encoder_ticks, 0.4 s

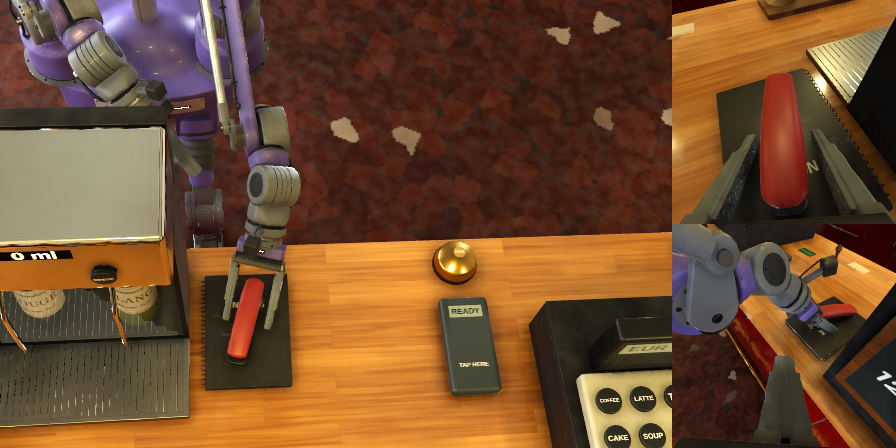R joints -27 -18 101 26 37 141, 369 106 161, 50 60 -62, 77 -64 0, 0. L joints 8 16 121 30 40 141, 593 193 27, 71 -21 -67, -28 -96 0, 62. Torso joints 276. Camera 1178 175 1465, -47 11 -88, 8 99 9
1737,1842,3202,2343,2469,3652,0,2140,2226,3424,2385,2504,3648,62,276

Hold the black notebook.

1736,1840,3201,2342,2468,3653,0,2148,2199,3413,2394,2508,3636,64,276
